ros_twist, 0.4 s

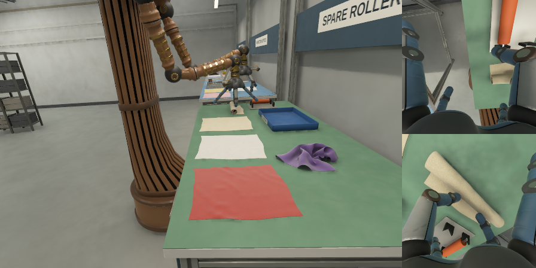R 559 24 869, 0 0 -100, 1 100 0, 59, tips 0 -40 179, 146 0 157, -1 39 178, -146 0 158. L 641 235 932, 0 -1 -100, 64 -77 0, 140, tips 0 80 178, 140 0 163, 0 -79 179, -146 0 157. Base. Camera 436 -1435 1186, -9 93 -34, 100 7 -7

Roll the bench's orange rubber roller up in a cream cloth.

right_twist: {linear: {x: 0.000, y: -0.001, z: 0.001}, angular: {x: 0.00, y: 0.00, z: 0.00}}
right_gripper: {position: 0.062}
right_thumb: {thumb_x: 0.000, thumb_y: 0.000, thumb_z: 0.000}
right_index: {index_x: 0.000, index_y: 0.000, index_z: 0.000}
right_middle: {middle_x: 0.000, middle_y: 0.000, middle_z: 0.002}
right_ring: {ring_x: 0.000, ring_y: 0.000, ring_z: 0.000}
left_twist: {linear: {x: 0.000, y: 0.000, z: 0.000}, angular: {x: 0.00, y: 0.00, z: 0.00}}
left_gripper: {position: 0.140}
left_thumb: {thumb_x: 0.000, thumb_y: 0.000, thumb_z: 0.000}
left_index: {index_x: 0.000, index_y: 0.000, index_z: 0.000}
left_middle: {middle_x: 0.000, middle_y: 0.000, middle_z: 0.000}
left_ring: {ring_x: 0.000, ring_y: 0.000, ring_z: 0.000}
cmd_vel: {linear: {x: 0.000, y: 0.000}, angular: {z: 0.000}}
